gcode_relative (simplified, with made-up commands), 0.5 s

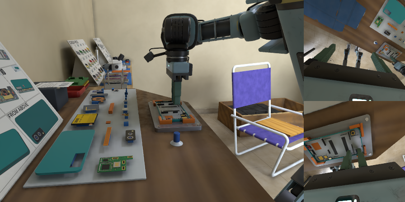R 372 -320 30, 0 0 -100, -26 -97 0, 19. L 500 73 284, 0 0 -100, 0 -100 0, 110. Base. Camera 669 261 226, -33 -90 -30, -94 35 -1

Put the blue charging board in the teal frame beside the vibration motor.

T1 G91 G1 X18.8 Y-23.9 Z28.3 A0.0 B0.0 C0.0 S34.4
